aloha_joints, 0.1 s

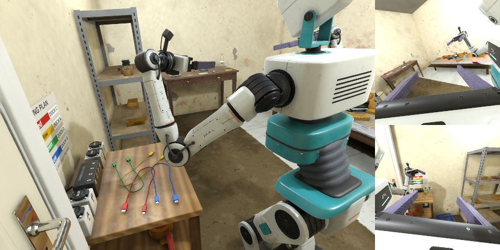R joints 34 48 24 115 -59 87 -10, 386 -231 416, 33 93 -14, 92 -35 -16, 128. L joints 28 44 39 118 -60 95 -24, 361 270 405, 42 -90 -14, -91 -40 -15, 128. Torso joints 312. Base. Camera -376 670 511, 83 -37 -41, -44 -89 -7
[0.495, 0.774, 0.678, 2.067, -1.046, 1.653, -0.417, 1.00, 0.594, 0.834, 0.427, 2.014, -1.026, 1.519, -0.170, 1.00, 0.312, 0.000, 0.000, 0.000]

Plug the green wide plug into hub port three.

[0.494, 0.773, 0.677, 2.066, -1.048, 1.652, -0.418, 1.00, 0.594, 0.833, 0.424, 2.013, -1.029, 1.518, -0.171, 1.00, 0.312, 0.000, 0.000, 0.013]
